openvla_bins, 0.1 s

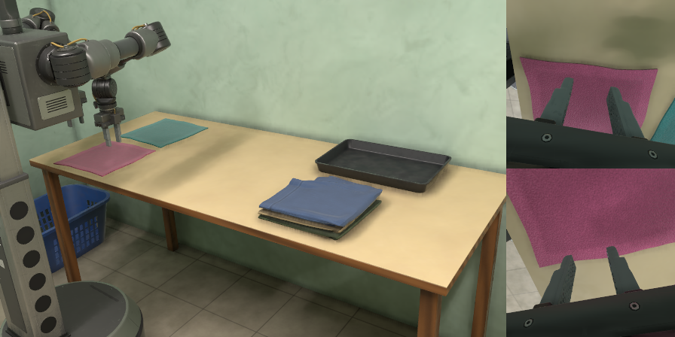R -534 -105 2105, 6 92 39, 55 -36 75, 40. L -722 -189 2237, 6 92 39, 67 -33 66, 43. Base. Camera 797, -6 -92 -39

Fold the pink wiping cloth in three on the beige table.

129 134 127 129 128 128 93 128 138 126 128 124 127 96 128 128 128
